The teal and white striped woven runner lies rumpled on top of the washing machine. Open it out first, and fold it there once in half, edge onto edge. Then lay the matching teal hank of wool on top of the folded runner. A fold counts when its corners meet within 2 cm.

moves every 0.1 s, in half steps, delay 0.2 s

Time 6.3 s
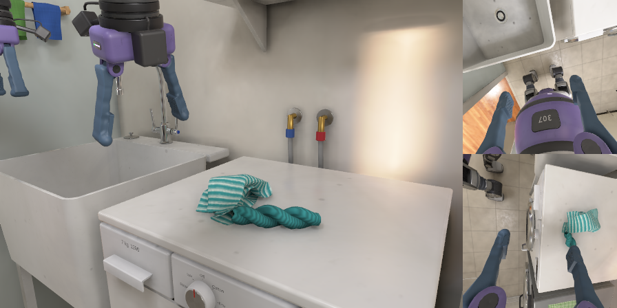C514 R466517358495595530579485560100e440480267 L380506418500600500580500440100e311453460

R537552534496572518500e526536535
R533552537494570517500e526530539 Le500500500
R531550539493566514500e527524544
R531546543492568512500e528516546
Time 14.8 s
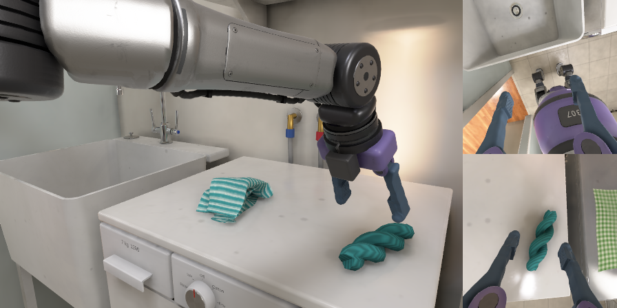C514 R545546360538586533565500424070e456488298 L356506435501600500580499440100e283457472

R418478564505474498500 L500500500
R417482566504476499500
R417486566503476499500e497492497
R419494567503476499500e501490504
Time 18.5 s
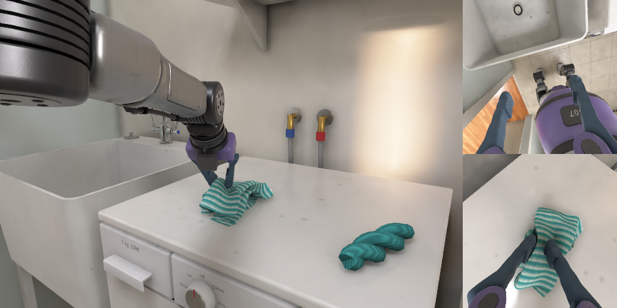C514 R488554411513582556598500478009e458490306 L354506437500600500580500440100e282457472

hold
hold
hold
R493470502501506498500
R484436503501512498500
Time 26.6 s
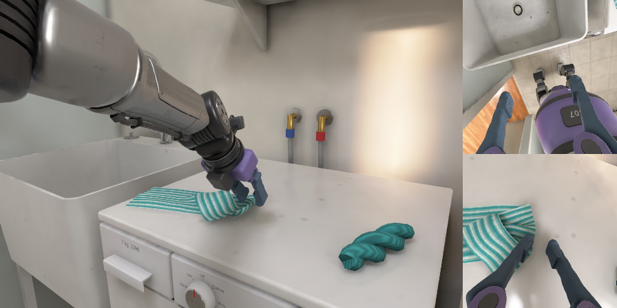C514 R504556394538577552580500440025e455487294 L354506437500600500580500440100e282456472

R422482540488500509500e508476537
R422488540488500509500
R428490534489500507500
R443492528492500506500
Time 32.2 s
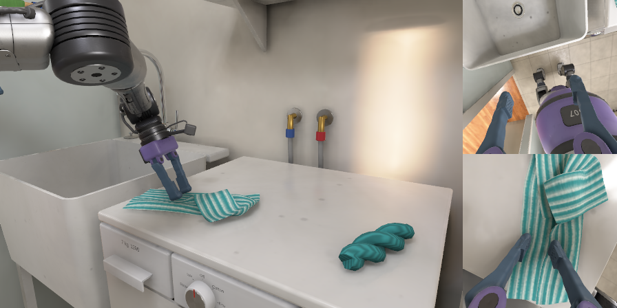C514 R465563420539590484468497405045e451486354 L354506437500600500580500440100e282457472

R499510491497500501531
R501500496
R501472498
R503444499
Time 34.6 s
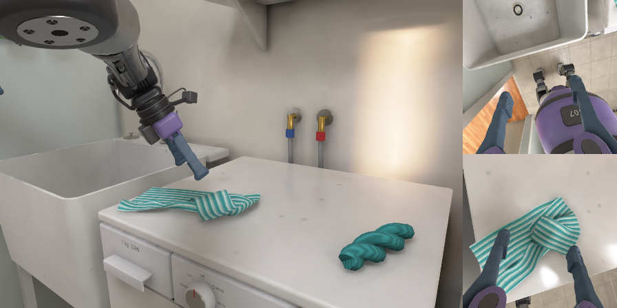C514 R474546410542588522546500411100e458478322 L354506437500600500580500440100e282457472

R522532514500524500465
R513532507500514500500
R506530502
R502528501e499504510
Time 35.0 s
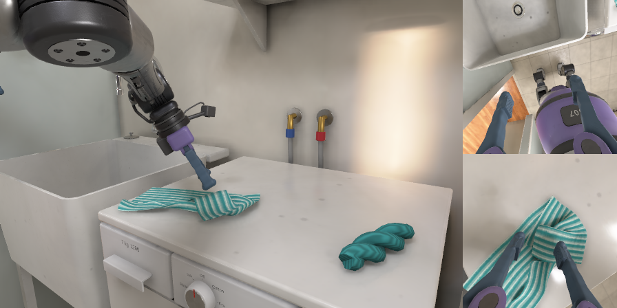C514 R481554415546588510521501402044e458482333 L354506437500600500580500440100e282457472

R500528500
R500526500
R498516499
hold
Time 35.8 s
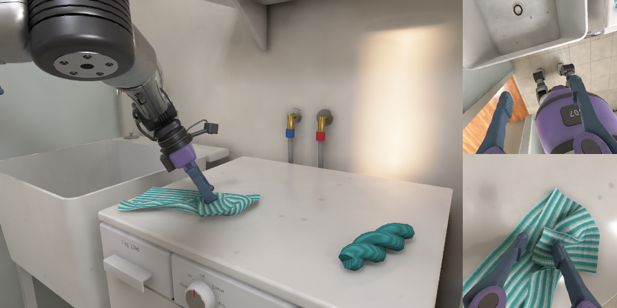C514 R482563415546588509518501402043e457485335 L354506437500600500580500440100e282457472

R501500498500500500460
R504500489500500500460
R506500477502500501460
R505500474502500501464
R503500480
R501502490
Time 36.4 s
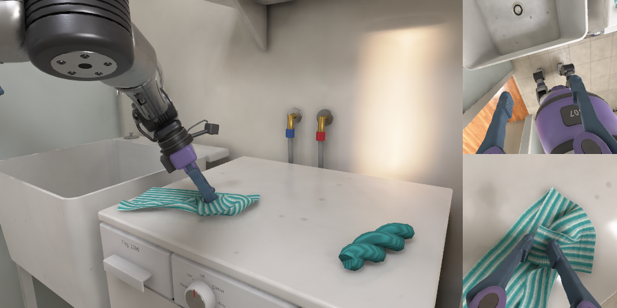C514 R482563412546588510518501402011e458485332 L354506437500600500580500440100e282457472

hold
hold
hold
R500500500
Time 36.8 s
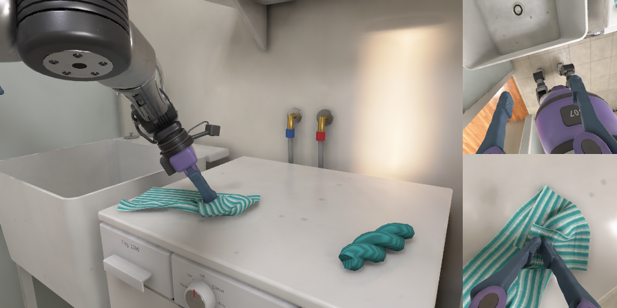C514 R483563410546588510518502402000e458485330 L354506437500600500580500440100e282457472

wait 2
R507474505498498499540
R515452512498494499540
R520456520498490499540
R524470523498486499540
R515486516500490500524
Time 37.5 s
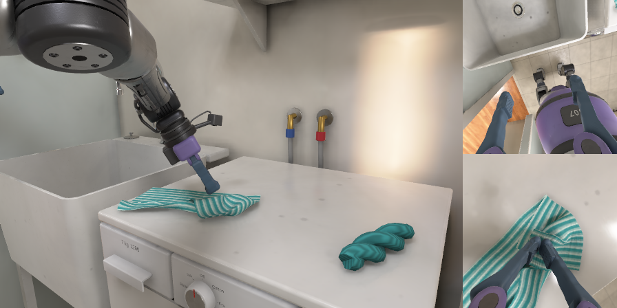C514 R484558411546588510520501402000e458483330 L354506437500600500580500440100e282457472

hold
hold
hold
hold
hold
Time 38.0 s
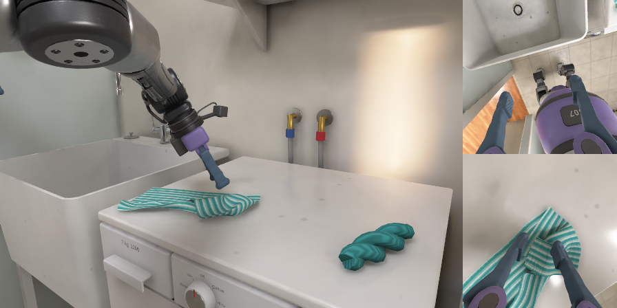C514 R488554414545588513527500404042e458482331 L354506437500600500580500440100e282457472

R508518496498508499500
R514536497496514499500
R511538498496510499500
R507528498498504499500
R503522499
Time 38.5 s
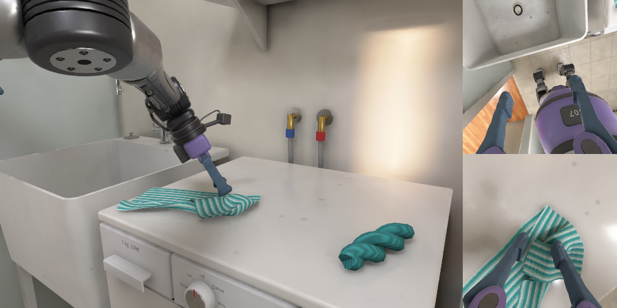C514 R490559414546588508521498402042e458484333 L354506437500600500580500440100e282457472

R500520500
R498514499
hold
hold
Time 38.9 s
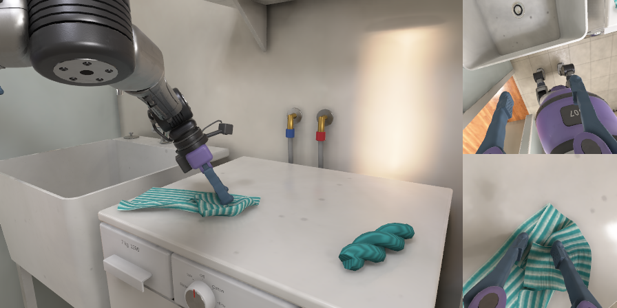C514 R490563414547588508520498402042e458486335 L354506437500600500580500440100e282457472

R500504500
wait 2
R502504488499500502490e501496490
R504504476499500502490e503490480
R506504472500500500490e504498476
R506504479e503500480
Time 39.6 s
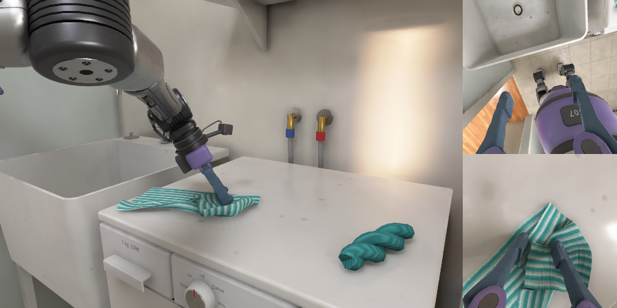C514 R490563413546588508520498402042e458486334 L354506437500600500580500440100e282457472

R502504488500500500490
R502504494500500500490
R500502500500500500490
R500502500500500500490
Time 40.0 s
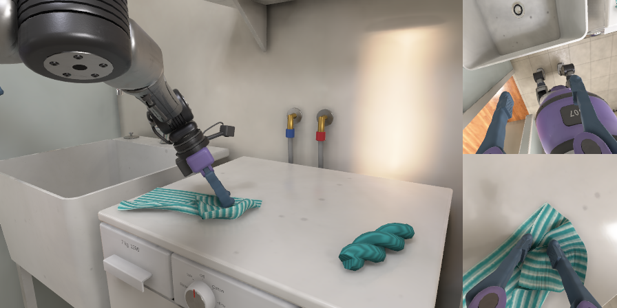C514 R491563409547588508520498402022e458485330 L354506437500600500580500440100e282457472

R500502500500500500494
R500502500500500500494
R500502500500500500494
R502502501500500500495
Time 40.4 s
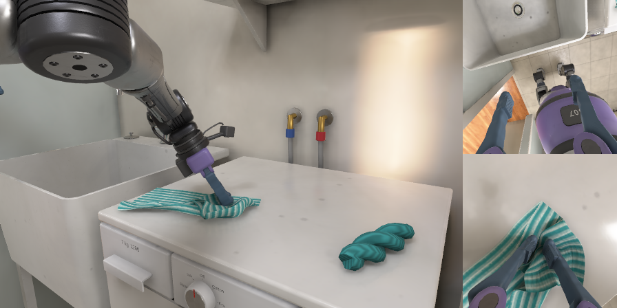C514 R491564408547588508520498402012e458485330 L354506437500600500580500440100e282457472

hold
hold
hold
hold
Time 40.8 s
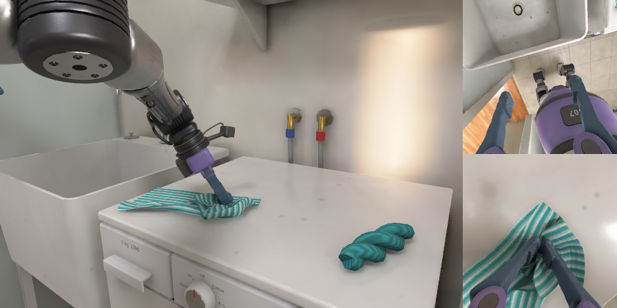C514 R491564408547588508520498402003e458485330 L354506437500600500580500440100e282457472

R500500500
hold
hold
hold
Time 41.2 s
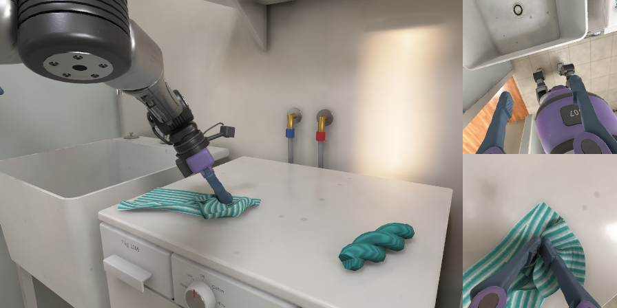C514 R491564408547588508520498402000e458485330 L354506437500600500580500440100e282457472

hold
hold
hold
R500480500
R501458496500496500500
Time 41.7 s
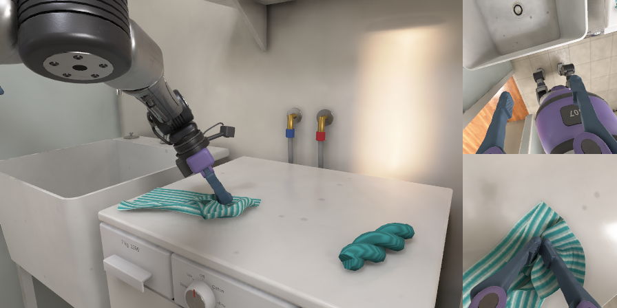C514 R491564408547588508520498402000e458485330 L354506437500600500580500440100e282457472

R505450491502486501500
R510452484502478501500
R512454483502476501500
R512458485502476501500
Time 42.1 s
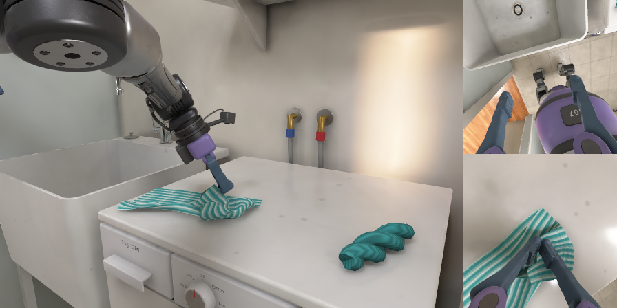C514 R492555407546588512527499404000e459482326 L354506437500600500580500440100e282457472

R505476491
R501494498500496500500
hold
hold
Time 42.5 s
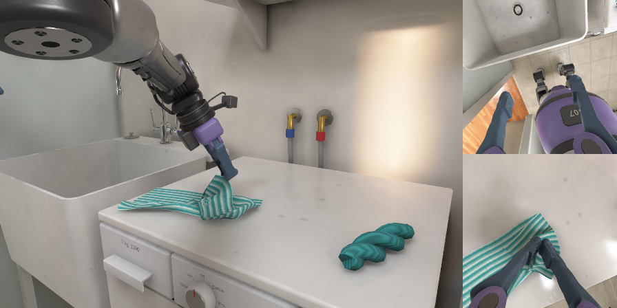C514 R493548404544588519539500408000e459481317 L354506437500600500580500440100e282457472

hold
R486500491499486502540
R470500483499470502540
R466498482500466500540
R467498484501468498540e495496460
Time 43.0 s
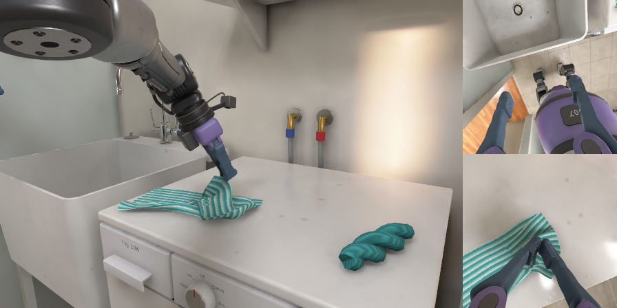C514 R492548404542588520544500410000e459481315 L354506437500600500580500440100e282457472

R480500491500482500520e497498473
Re499500491
hold
R502500501500500500500
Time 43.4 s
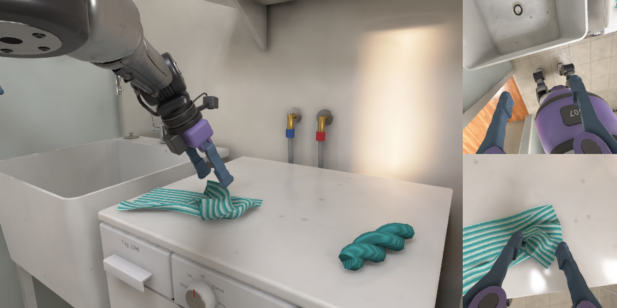C514 R486548401538588529562500421060e458481307 L354506437500600500580500440100e282457472

hold
hold
R490504516500490500500
R482508527500482500500
R486516521500486500500
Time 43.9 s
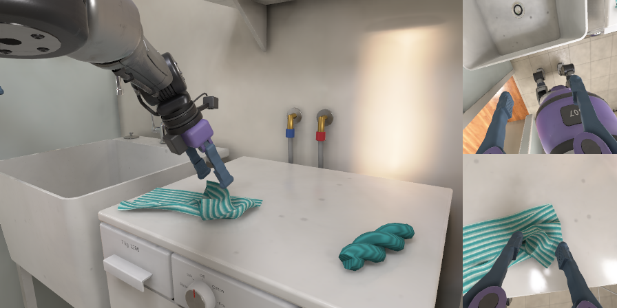C514 R486548400537588529562500421060e458481307 L354506437500600500580500440100e282457472

R497524509
R501528503
R504526501
R504526499
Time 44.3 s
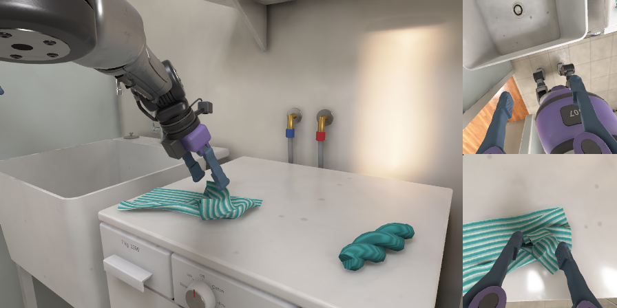C514 R483551405534588532569500428060e458482310 L354506437500600500580500440100e282457472

R503522497
R501512496
R501504498
hold
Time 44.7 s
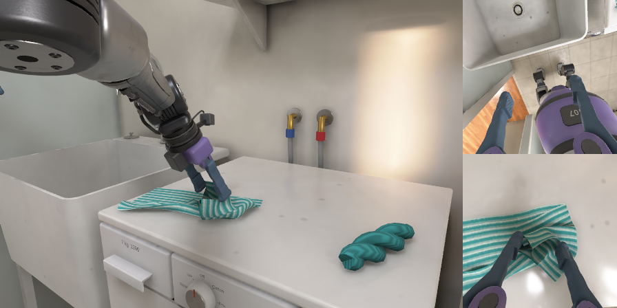C514 R484557405534588532569500428060e459484311 L354506437500600500580500440100e282457472

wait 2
R500500500500500500490
R500500500500500500490
R500500500500500500490
R500500500500500500490
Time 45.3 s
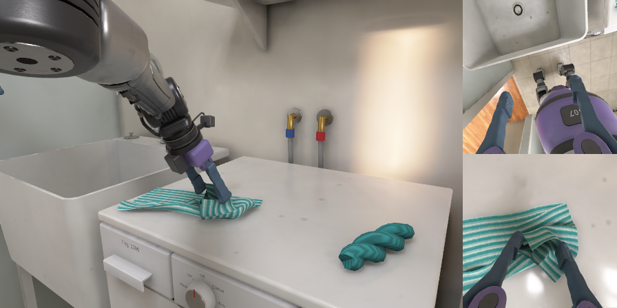C514 R484558404534588532569500427060e459484311 L354506437500600500580500440100e282457472

R500500500500500500490
R500500500500500500490
R500500500500500500490
R500500500500500500490
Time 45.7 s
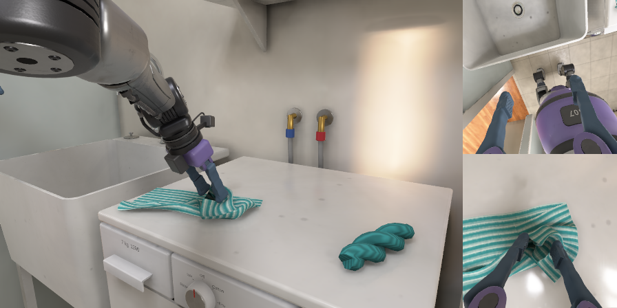C514 R484558404534588532569500427040e459484311 L354506437500600500580500440100e282457472

R500500500500500500490
R500500500500500500490
R500500500500500500490
R500500500500500500490
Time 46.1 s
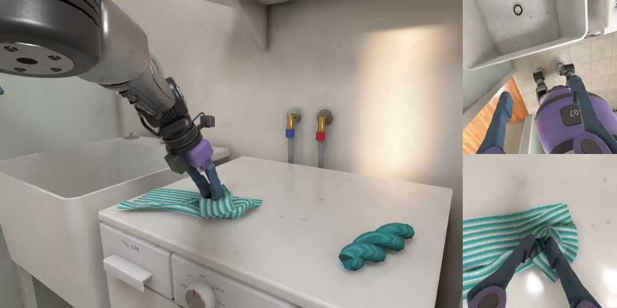C514 R484558404534588532569500427020e459484311 L354506437500600500580500440100e282457472

R500500500500500500491
R500500500500500500490
hold
hold
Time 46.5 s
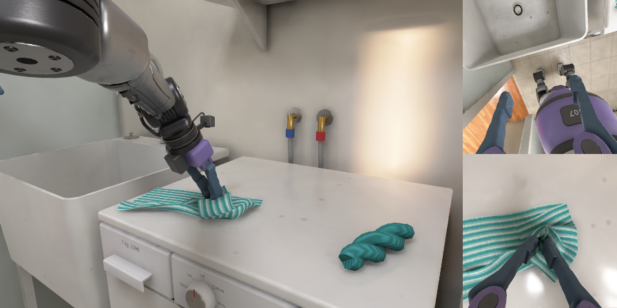C514 R484557404534588532569500427010e459484311 L354506437500600500580500440100e282457472

hold
hold
hold
hold
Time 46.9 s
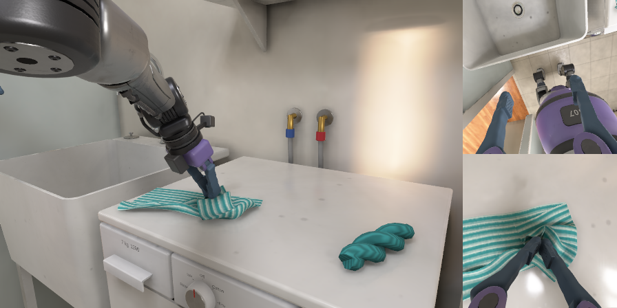C514 R484557404534588532569500427000e459484311 L354506437500600500580500440100e282457472

R505482504500506500540
R512466508500512500540
R516472514500520500540
R519490518500528500540e501488539
R517508517500526500531
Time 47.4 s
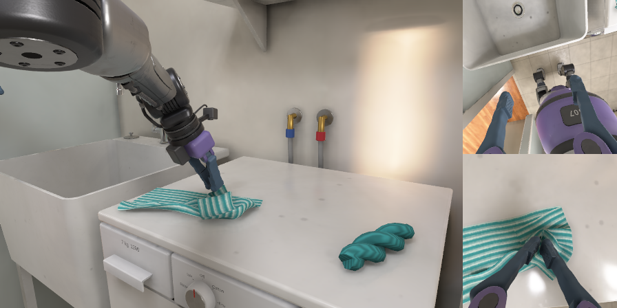C514 R486553406536588530564500423011e459483312 L354506437500600500580500440100e282457472

R514520514500520500500
R511530506500512500500
R506534502
R502534501
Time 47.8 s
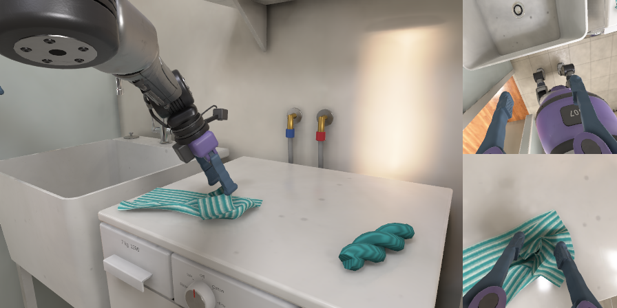C514 R489555409541588523550500414054e459482319 L354506437500600500580500440100e282457472

R500528500
R500516500
hold
hold
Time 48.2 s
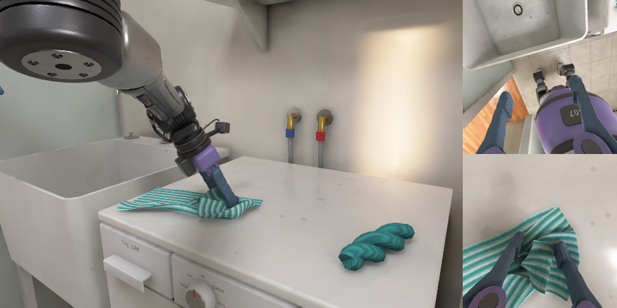C514 R490562409541588523549500413054e459485322 L354506437500600500580500440100e282457472

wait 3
R500500500500500500460
R500500500500500500460
R500500500500500500460
R500500500500500500460
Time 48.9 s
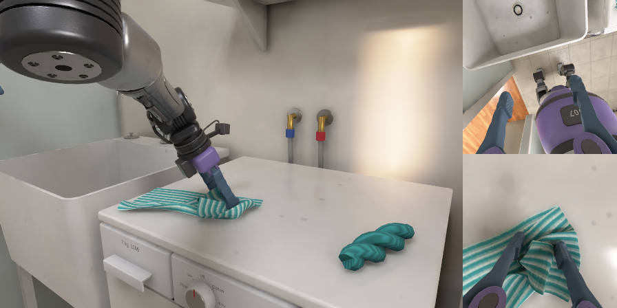C514 R490562409541588523549500413054e459485322 L354506437500600500580500440100e282457472

R500500500500500500490
R500500500500500500493
hold
hold
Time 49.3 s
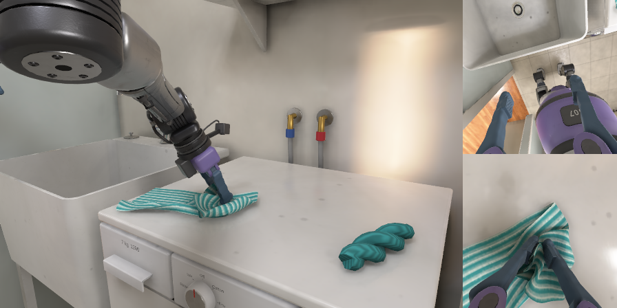C514 R490562409541588523549500413007e459485322 L354506437500600500580500440100e282457472

hold
R500500500500500500495
hold
hold
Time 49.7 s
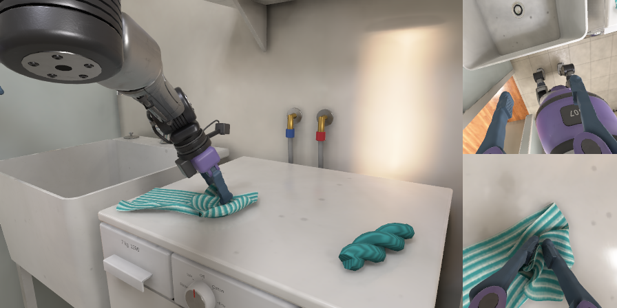C514 R490562409541588523549500413003e459485322 L354506437500600500580500440100e282457472

hold
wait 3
R505470493500496500500
R512438485500494500500
R521420478500488500500e498474459
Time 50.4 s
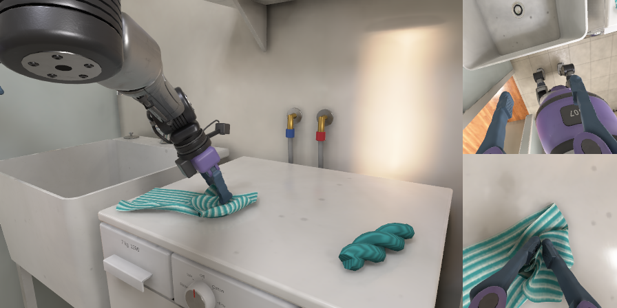C514 R490562409541588523549500413002e459485322 L354506437500600500580500440100e282457472

R529418472500482500500e496476452
R536422466500476500500e494480447
R545432459500474500500
R554460449500470500500
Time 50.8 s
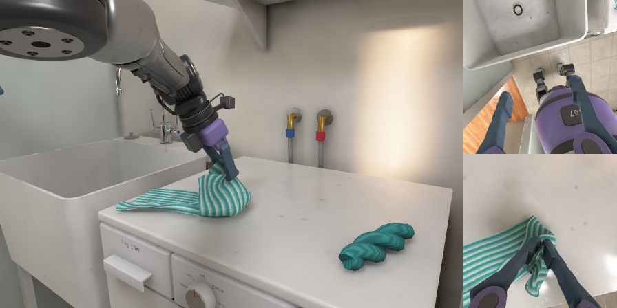C514 R494546404539588527557500418002e458480312 L354506437500600500580500440100e282457472

R563490442500468500500
R565516438498470499500
R562530439498472499500
R556546446501478498500
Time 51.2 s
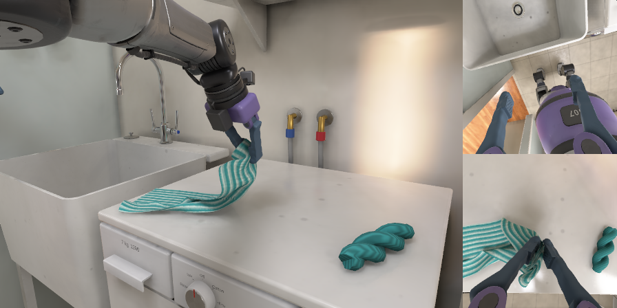C514 R506537393532588535573501432002e457481301 L354506437500600500580500440100e282457472

R548560454501484498500
R536558464500488500500
R528550474498490499500
R520542480
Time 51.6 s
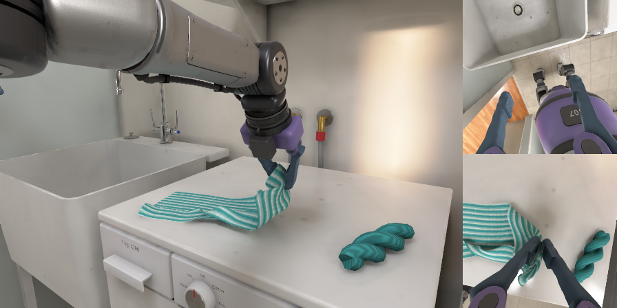C514 R518547381526588540584500445002e456486296 L354506437500600500580500440100e282457472

R514538484
R514534486
R513530488
R506520494
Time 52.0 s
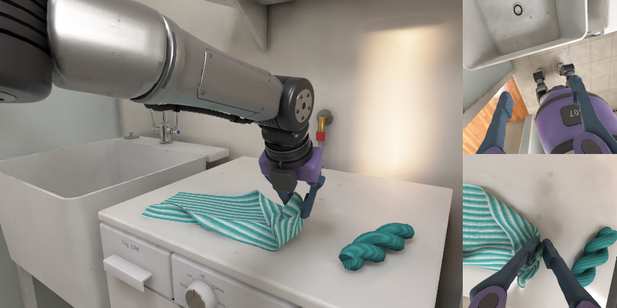C514 R523557376524588540586500449002e456489298 L354506437500600500580500440100e282457472

hold
R500502500500500500500
hold
hold
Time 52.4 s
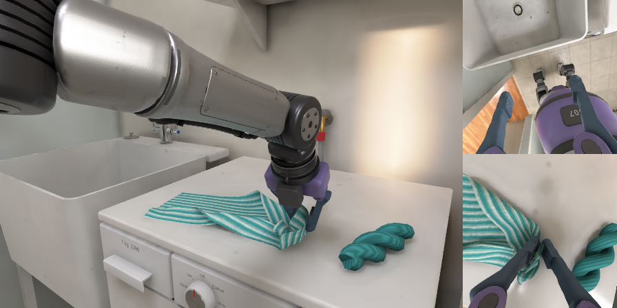C514 R525561375524588540586500449002e457490298 L354506437500600500580500440100e282457472

hold
hold
R500500500
hold
R500500500500500500537
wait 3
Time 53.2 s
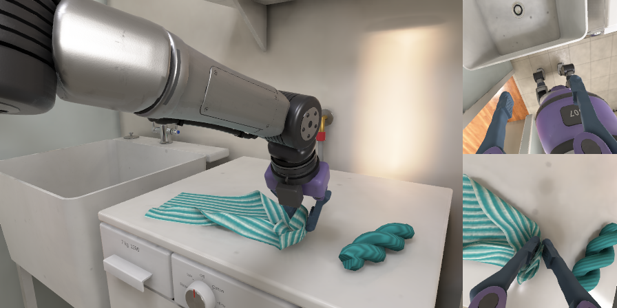C514 R525561374524588540586500449002e457490298 L354506437500600500580500440100e282457472

hold
R500500500
R503496497
R512484491
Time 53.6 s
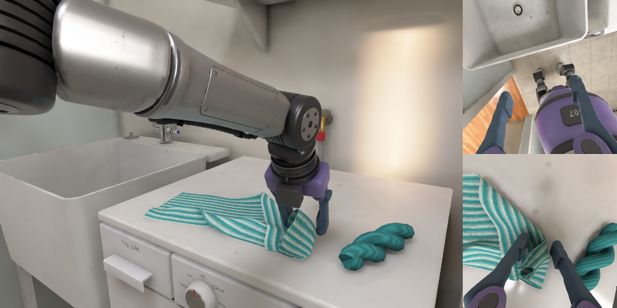C514 R525561374524588540586500449039e457490298 L354506437500600500580500440100e282457472

R520470486
R525460483
R523452483e498484499
R522446485e499480502
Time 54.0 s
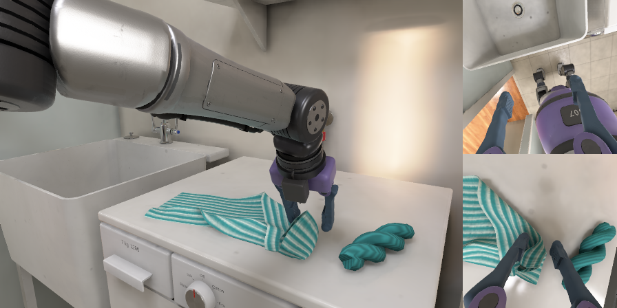C514 R527557373524588540586500449039e456489298 L354506437500600500580500440100e282457472

R515440488
R495434502500504500500
R476438515500512500500
R462466523499524502500
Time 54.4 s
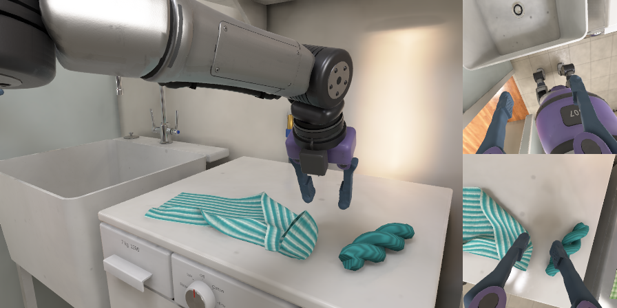C514 R532546369524588540586500449039e456486298 L354506437500600500580500440100e282457472

R455494526497534501500
R450504527497538501500
R449502529499538502500
R448502526499538502500
